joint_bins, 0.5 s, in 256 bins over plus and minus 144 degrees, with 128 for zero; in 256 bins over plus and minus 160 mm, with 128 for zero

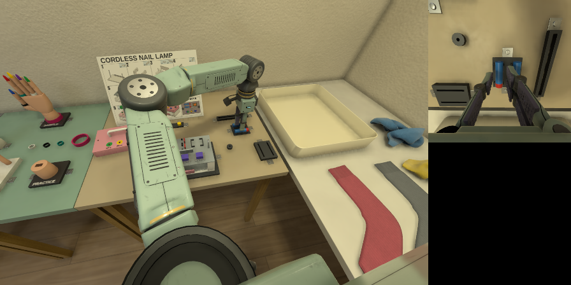R joints -10 105 98 85 74 84 -155, 711 -309 53, 0 0 -100, 99 -13 0, 27. Torso joints 619. Base. Camera 230 -25 546, 63 -21 -75, -31 -95 0

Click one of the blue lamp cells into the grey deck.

128 127 129 129 129 126 128 57 128 128 128 128
